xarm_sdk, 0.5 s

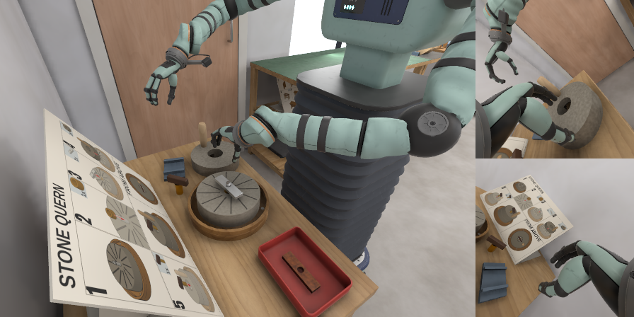R 529 -247 992, 28 13 -95, 86 41 30, 40, tips 13 13 104, 18 66 105, 4 65 105. L 409 -98 867, 7 -28 -96, -24 92 -29, 62, tips 13 -2 105, 18 -77 105, 4 -77 105. Base. Camera 681 425 1262, -42 -70 -58, -86 51 1
right.set_servo_cartesian([528.6, -247.1, 991.8, 162.2, 0.0, 115.2])
right.set_gripper_position(417)
right.move_thumb(12.5, 13.4, 104.5)
right.move_index(18.1, 65.5, 105.0)
right.move_middle(3.6, 65.5, 105.0)
left.set_servo_cartesian([408.6, -98.0, 867.2, -163.0, -0.1, -165.2])
left.set_gripper_position(658)
left.move_thumb(12.7, -1.8, 104.7)
left.move_index(17.8, -77.0, 105.5)
left.move_middle(3.7, -76.6, 105.5)
base.move(0.0, 0.0, 0.0)

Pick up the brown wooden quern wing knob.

right.set_servo_cartesian([528.1, -246.7, 991.2, 162.2, 0.0, 115.2])
right.set_gripper_position(415)
right.move_thumb(12.6, 13.2, 104.5)
right.move_index(18.1, 65.7, 105.0)
right.move_middle(3.9, 65.3, 104.9)
left.set_servo_cartesian([407.3, -94.8, 833.8, -163.0, -0.1, -165.7])
left.set_gripper_position(655)
left.move_index(17.8, -77.3, 105.4)
left.move_middle(3.7, -76.8, 105.5)
base.move(-0.1, 0.0, 0.0)
